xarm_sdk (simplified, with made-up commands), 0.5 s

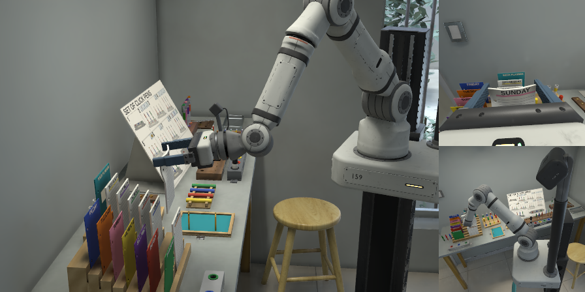R 623 -398 1075, 35 -92 -18, -93 -36 2, 96. Base. Camera 1723 303 1531, -85 -43 -32, -45 89 0
arm.set_servo_cartesian([622.9, -397.7, 1075.5, 173.5, -79.7, -62.8])
arm.set_gripper_position(741)
base.move(0.0, 0.0, 0.0)

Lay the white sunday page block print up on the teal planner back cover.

arm.set_servo_cartesian([510.4, -407.1, 1066.4, 158.7, -75.5, -38.2])
arm.set_gripper_position(734)
base.move(0.2, 0.0, 0.0)
